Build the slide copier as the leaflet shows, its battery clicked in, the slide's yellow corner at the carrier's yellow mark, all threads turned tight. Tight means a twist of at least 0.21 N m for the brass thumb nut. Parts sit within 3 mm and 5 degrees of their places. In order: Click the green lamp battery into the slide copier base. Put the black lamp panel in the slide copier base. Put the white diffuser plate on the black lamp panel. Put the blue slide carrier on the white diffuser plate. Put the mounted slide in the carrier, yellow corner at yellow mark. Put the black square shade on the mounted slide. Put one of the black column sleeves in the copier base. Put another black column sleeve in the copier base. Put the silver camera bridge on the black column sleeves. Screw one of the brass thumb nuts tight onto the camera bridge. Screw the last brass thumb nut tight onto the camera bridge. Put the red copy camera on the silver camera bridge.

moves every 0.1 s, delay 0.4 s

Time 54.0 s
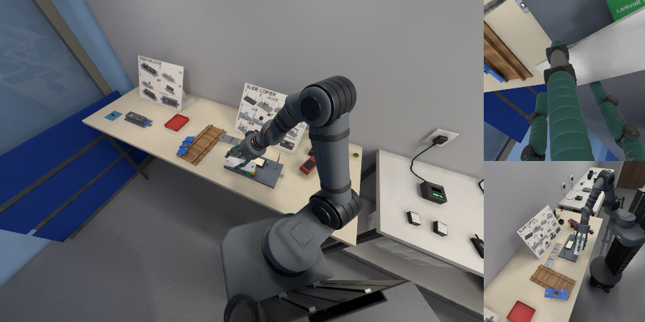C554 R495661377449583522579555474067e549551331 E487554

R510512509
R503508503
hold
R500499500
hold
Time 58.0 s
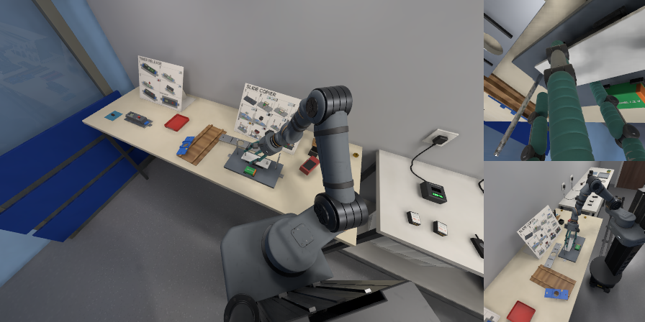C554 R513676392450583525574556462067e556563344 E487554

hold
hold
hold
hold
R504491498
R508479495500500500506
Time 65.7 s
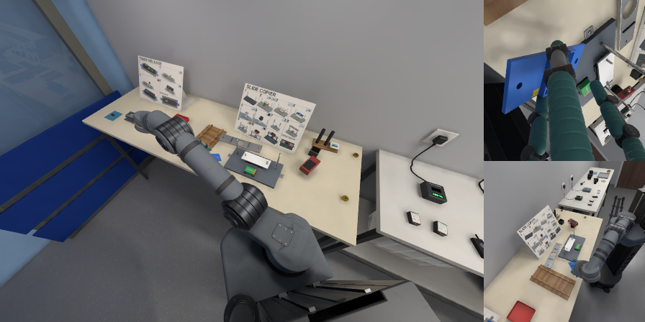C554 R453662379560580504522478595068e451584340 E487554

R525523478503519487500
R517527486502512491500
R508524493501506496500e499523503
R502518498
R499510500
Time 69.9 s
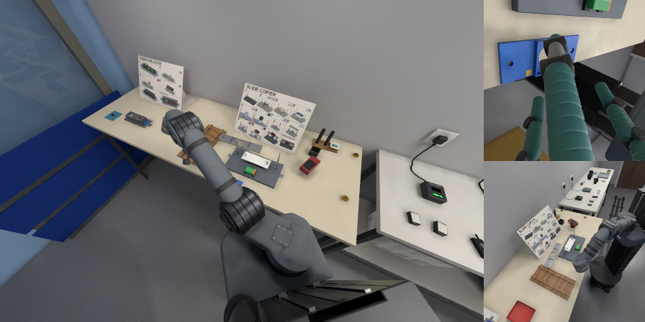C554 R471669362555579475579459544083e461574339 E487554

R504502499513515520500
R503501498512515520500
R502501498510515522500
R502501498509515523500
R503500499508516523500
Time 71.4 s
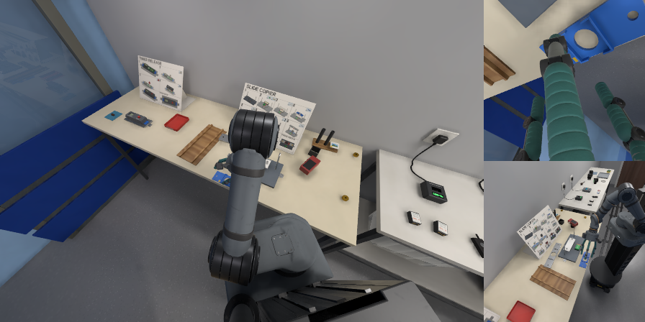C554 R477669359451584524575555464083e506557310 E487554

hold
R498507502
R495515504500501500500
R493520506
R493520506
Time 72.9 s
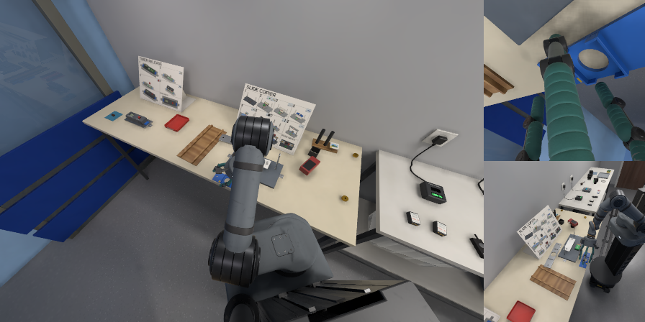C554 R473682362450583525574556463083e505567319 E487554

hold
R499500500
hold
hold
hold
hold
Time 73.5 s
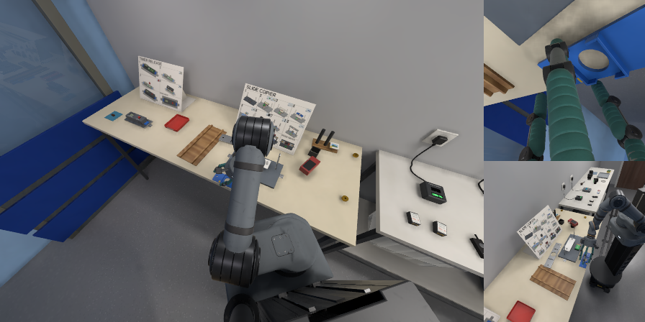C554 R473682362450583525574556463068e506567319 E487554

hold
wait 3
R500491500
R501480501
R505469503
R511463508
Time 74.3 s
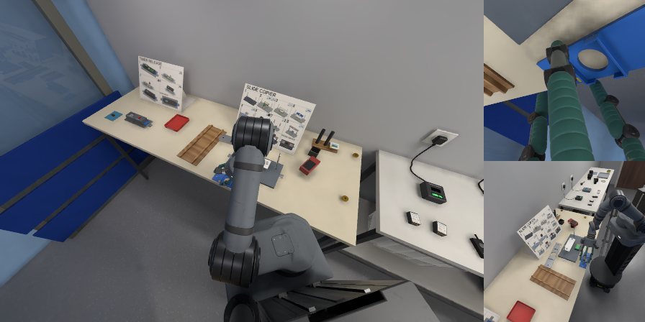C554 R473682362450583525574556463067e505567319 E487554

R522464517
R533471525
R542482531
R545491534500500500500
R546498535
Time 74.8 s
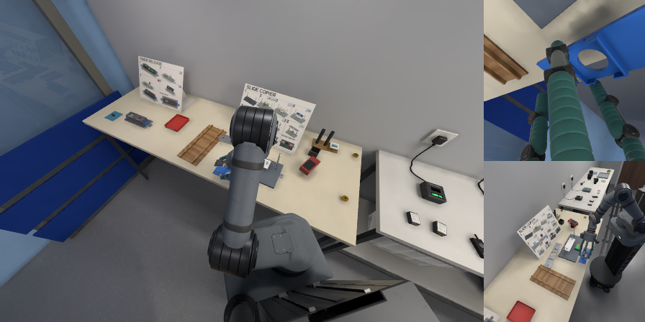C554 R478665366450583526574556463067e506555315 E487554

R545503534
R540507530
R533510525501501500500
R521512516
R510512507
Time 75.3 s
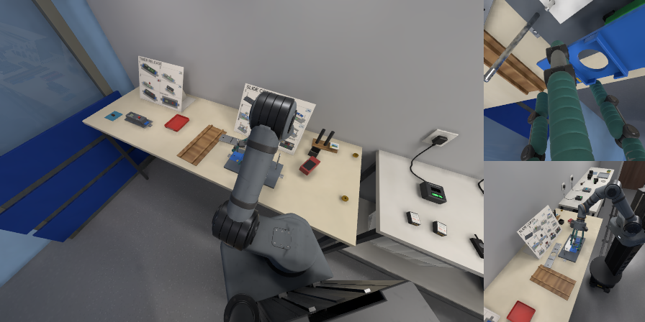C554 R502661384450583525574556463067e519558328 E487554

R503507502
hold
R500500500
hold
hold
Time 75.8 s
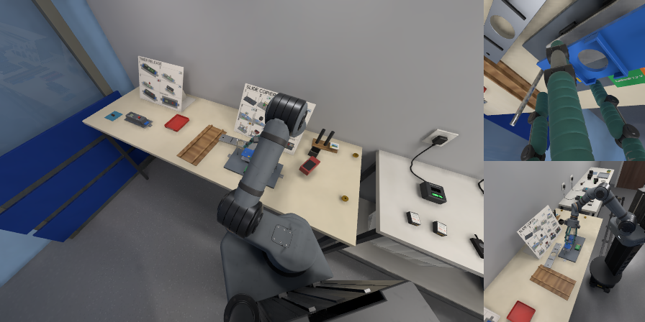C554 R512666392450582526574557463067e527564336 E487554

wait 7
R500502500
R500504500
R500505500500499501500
R500505500
R500505500
R500506500
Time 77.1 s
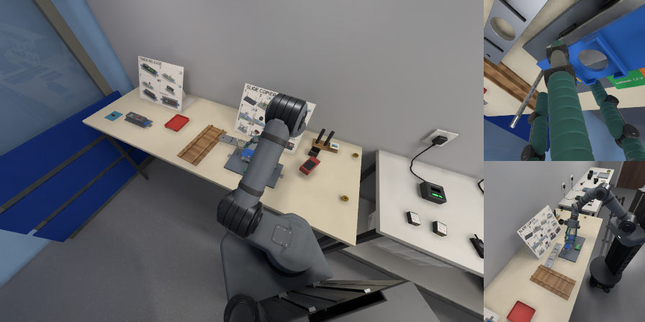C554 R512667392450583526574556463067e527565337 E487554

R500506500
R500505500
R500503500
hold
hold
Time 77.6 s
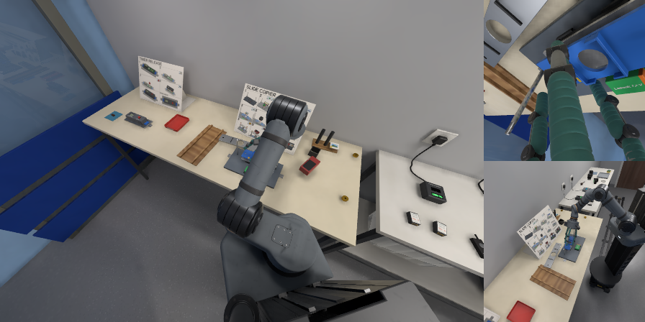C554 R512670392449582525574557464067e529567338 E487554

R500500500
hold
R500501500e499503498
R500504500
R500506500
R501506500
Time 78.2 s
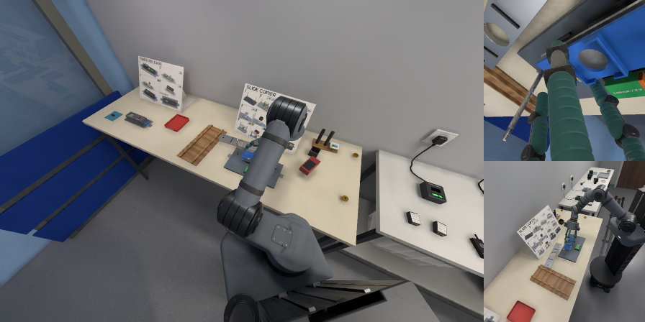C554 R512671392449582525574557464067e529568338 E487554

R500505500
hold
hold
hold
R500500500
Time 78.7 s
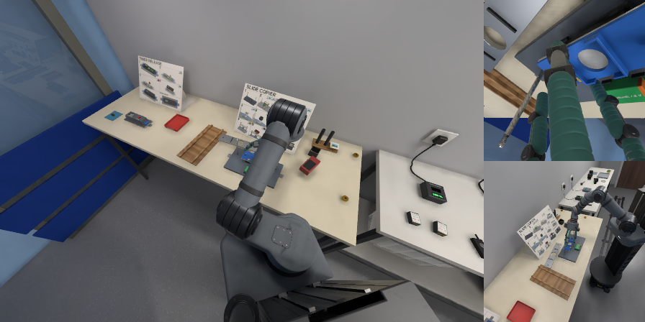C554 R512673392449582525574557463067e529569339 E487554

hold
hold
hold
R500500500500500500510
hold
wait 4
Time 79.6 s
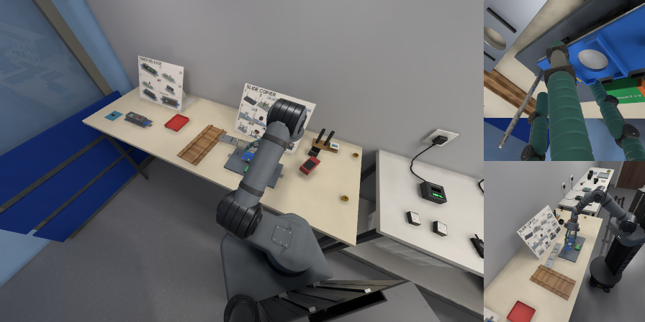C554 R512673392449582525574557463069e529569339 E487554

R504491498
R508480495
R511465495501500499500
R511455496502499497500
R515453500508495489500
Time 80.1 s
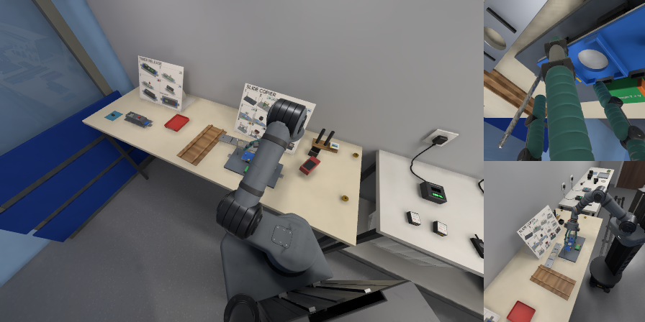C554 R513672391449582525574557464077e529568338 E487554

R519458504515490479500
R521469505517487474500
R522479507517487472500
R522487508516488472500
R520491507513489474500
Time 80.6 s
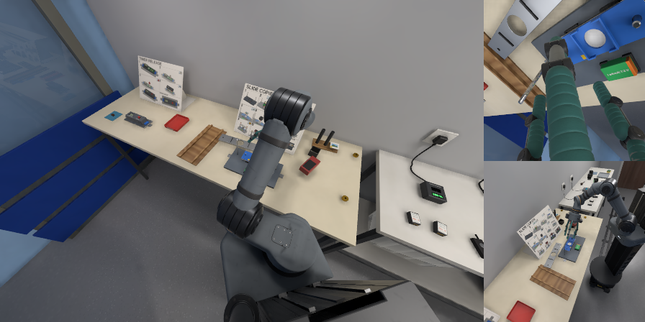C554 R521649390462586533585547476077e522553324 E487554

R515494504509492479500
R510496503505495486500
R505499502502498493500
R502500501
hold
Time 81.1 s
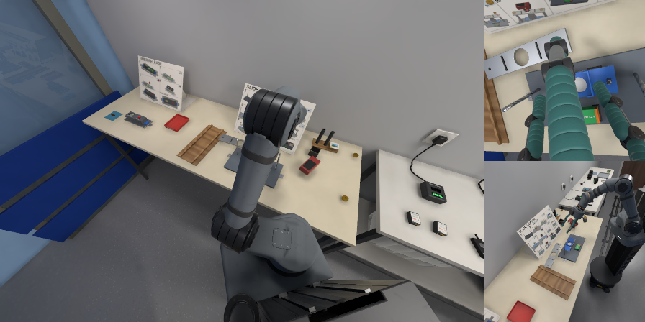C554 R532642394495585552600503504077e512548311 E487554

hold
B501500499
B501500493
B500500480
B499500466
B500500454
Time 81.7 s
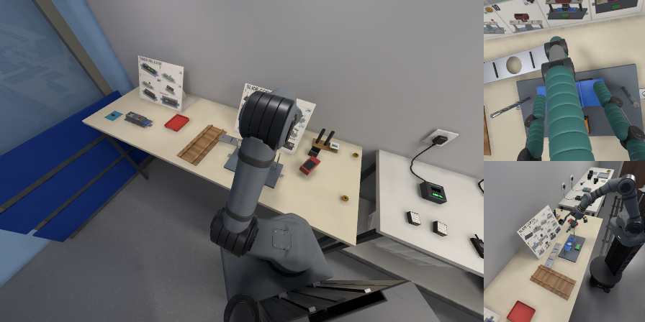C554 R533641394499585553600497505077e511547311 E487554

B500499443
R500501502 B500500435
B500500430
B500500428
B500500429
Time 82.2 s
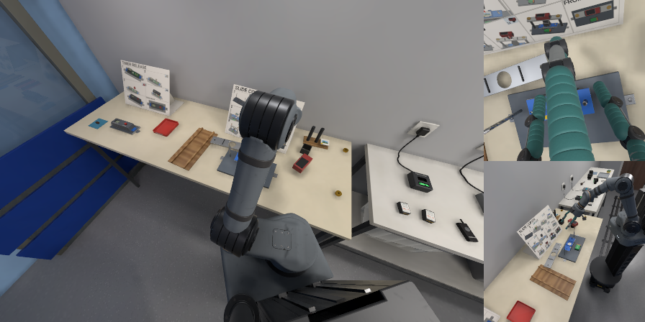C554 R533641394499585553600497505077e512547311 E487554

B500500433
B500500439
B500500448
B500500459
B500500472
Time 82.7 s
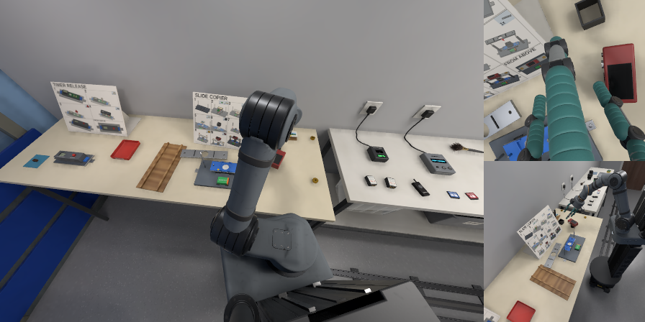C554 R533641394499585553600497505077e512548311 E487554

B500500486
hold
hold
hold
hold
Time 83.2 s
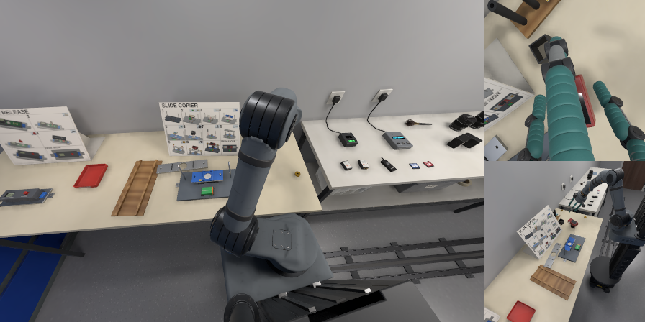C554 R533641394499585553600498506077e511548310 E487554

R500499501500500500497
R501494505499497497500
R502488511497494493500
R503489522494489488500
R506491533491483483500
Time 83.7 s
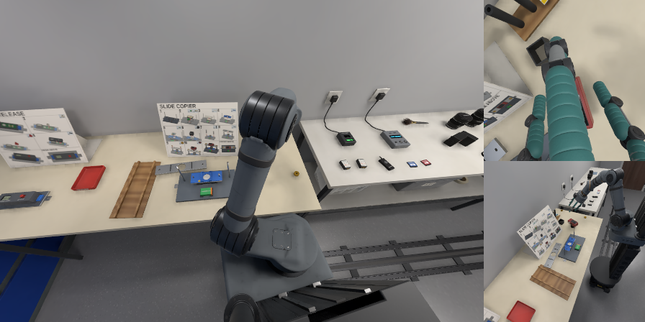C554 R533641394499585553600497505077e511547310 E487554

R509494544487477478500
R511496551484472474500
R510499552483472475500
R508500549483473478500
R507501542485476482500
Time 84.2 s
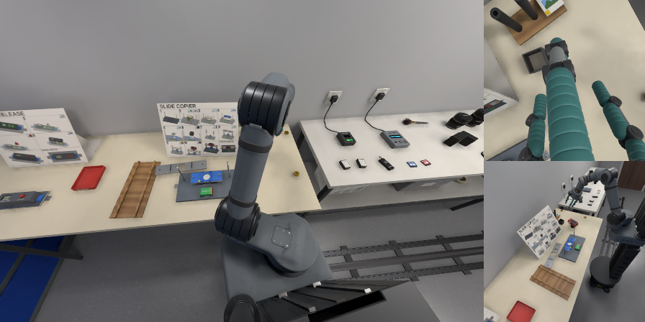C554 R535636409510591541590474534074e510549326 E487554

R505503531488482488500
R503504524491486492500e504527535
R503503522492487492500
R502504522491487492500
R503508522491488493500
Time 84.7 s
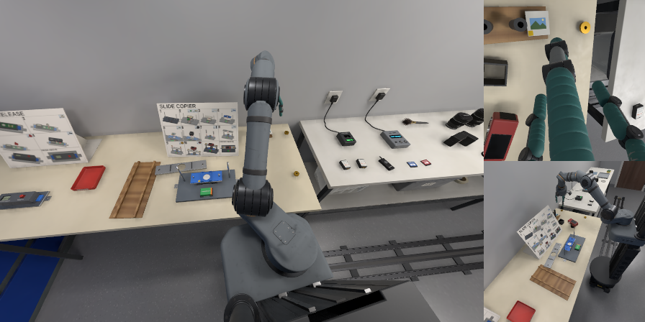C554 R540636432530593520552466578074e513564358 E487554

R503522517493491495500
R502534513495493497500
R499540510496495498500
R500545506
R500544503500499500500
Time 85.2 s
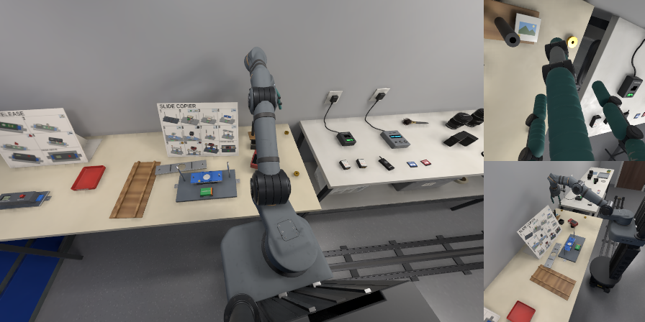C554 R542642443539591512529475592074e517582375 E487554

R498532501e492507497
R498519501e494508497
R500508501e498502499
hold
hold
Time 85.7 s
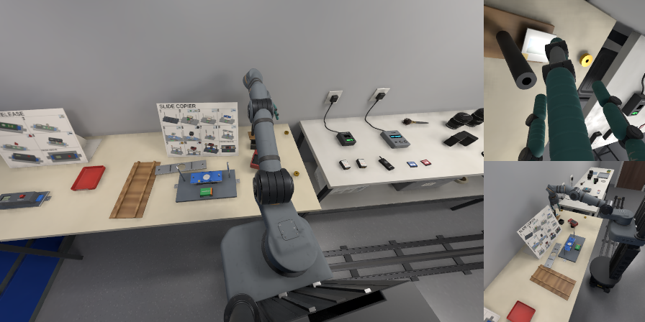C554 R542664445541591510524478595074e516595379 E487554

hold
hold
hold
hold
hold
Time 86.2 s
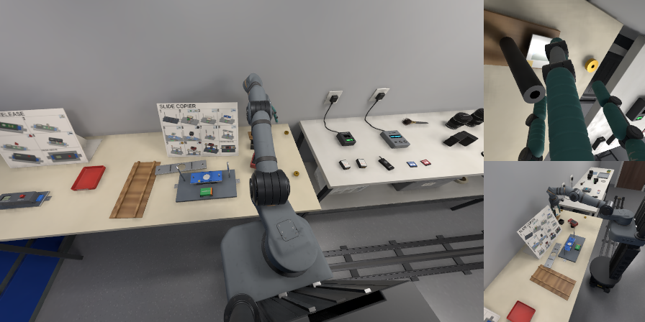C554 R542666446540591511524478594074e516595379 E487554

R500510501
R501519503500499500500
R503522504
R504521504
R503516503
R503511502500499500500
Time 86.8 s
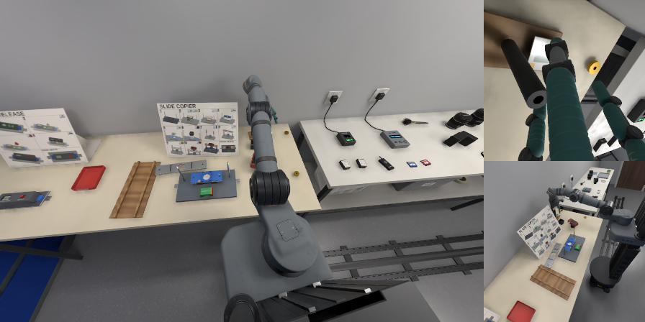C554 R542670446540591511524478595074e516598380 E487554

R501507501
R501504501
R500502500
hold
R500500500
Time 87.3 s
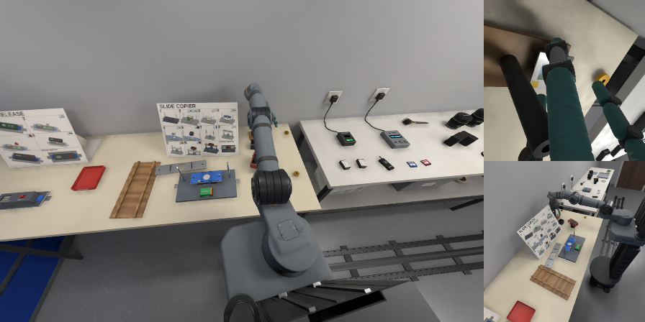C554 R544678447540591511523478595074e517603381 E487554

hold
R500500500501500500475
R501500501
R501500501
hold
R501500500
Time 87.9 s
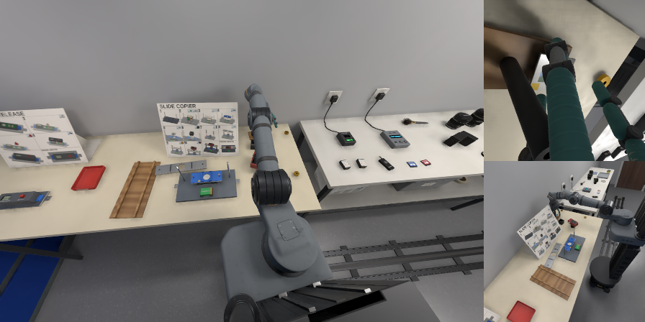C554 R544678447540591511523478595074e517603380 E487554

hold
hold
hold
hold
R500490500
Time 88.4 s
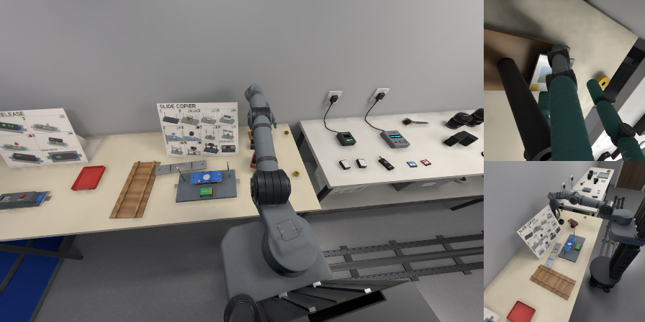C554 R544678448540591512523477595059e517603380 E487554

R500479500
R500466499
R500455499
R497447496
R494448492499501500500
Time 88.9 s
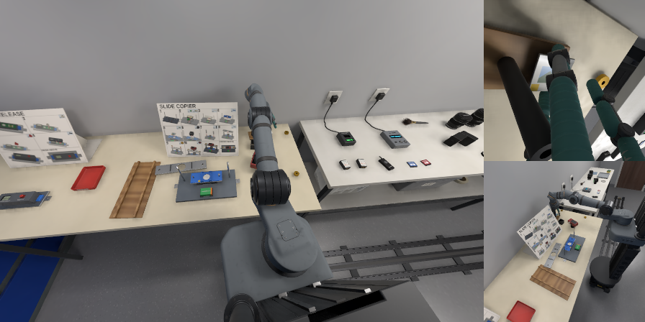C554 R544675448540591512523477595058e517600380 E487554

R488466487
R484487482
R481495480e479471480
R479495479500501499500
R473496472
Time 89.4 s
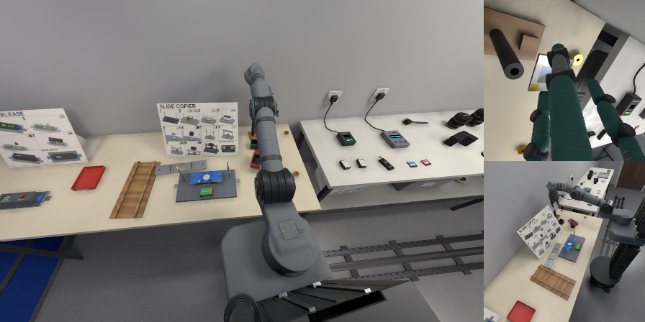C554 R542650446540591512523477595059e517587378 E487554

R465499463
R459499458499502500500
R457499456
R458501457499502499500
R459501458
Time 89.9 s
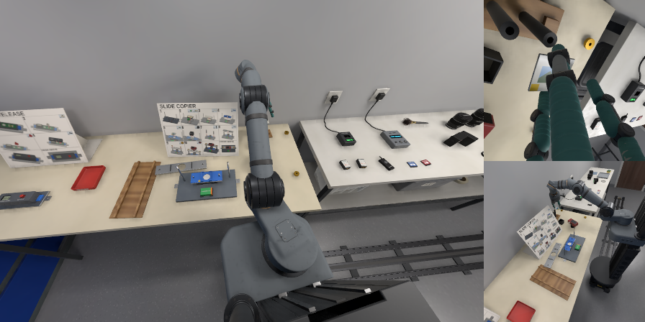C554 R529648433541591512524477594058e504570364 E487554

R459500458499502500500
R458501458
R459502458499502500500
R458503458
R458505459499501500500e474498473
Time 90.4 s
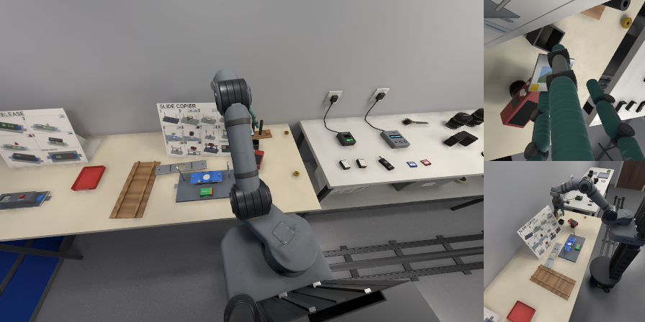C554 R506647410541590512526476594058e489559346 E487554

R458506459499501500500
R459508458499502499500
R459511459
R460516461500501500500
R462521462500501501500
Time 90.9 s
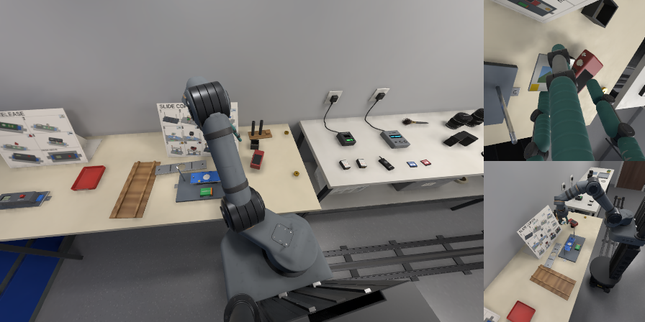C554 R483649386541591510529477593058e475556330 E487554

R469527469
R478533478
R487530488499501501500
R495522496
R499512500500500501500
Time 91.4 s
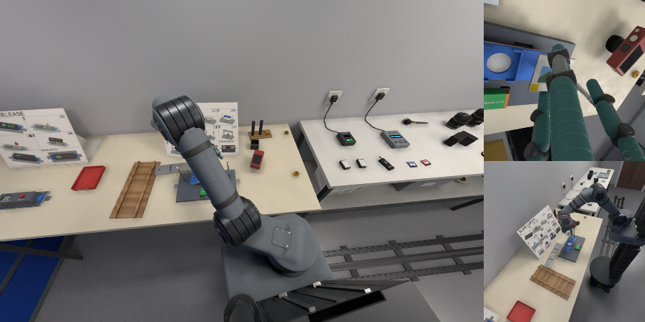C554 R461658365542590509530476592058e461559321 E487554

hold
hold
hold
R500500500
hold
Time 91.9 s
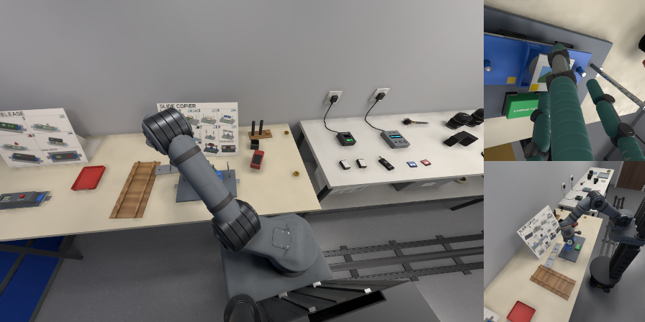C554 R456670360542590508532477592058e456565322 E487554

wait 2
R498502499500499500500
R497504499
R497505499500499500500
R499505500
R500504500
R500504500500500501500
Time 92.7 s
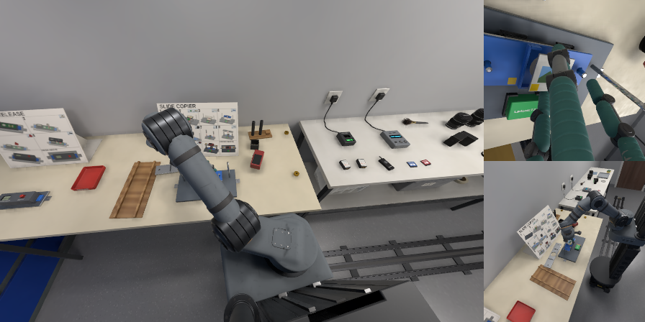C554 R455671360542590508531477592058e455565321 E487554

R500504500
R500505500
R500505500
R500500500
hold
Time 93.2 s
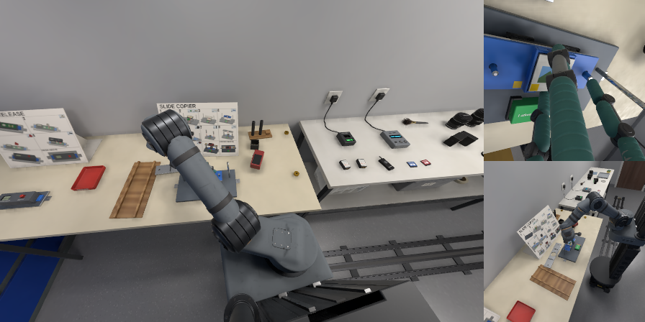C554 R455673359541591509530477592058e455566322 E487554

hold
hold
hold
hold
R500500500500500500510
